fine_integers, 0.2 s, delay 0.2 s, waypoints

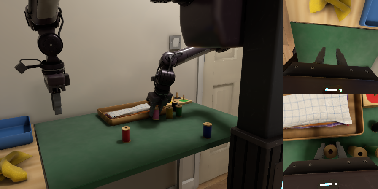R 428 55 816, 43 3 -90, 7 -100 0, 32. L 272 507 953, 10 0 -100, 99 6 10, 32. Base. Camera -472 554 1164, 88 -42 -24, -44 -90 -2
42815,5532,81582,-30459,-983,-6859,3215,27239,50656,95325,21059,22338,1098,3194,0,0,0

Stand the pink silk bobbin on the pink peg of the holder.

44856,3818,87758,-30545,-1082,-6878,2847,27220,50658,95345,20982,22284,1267,3194,17,56,6
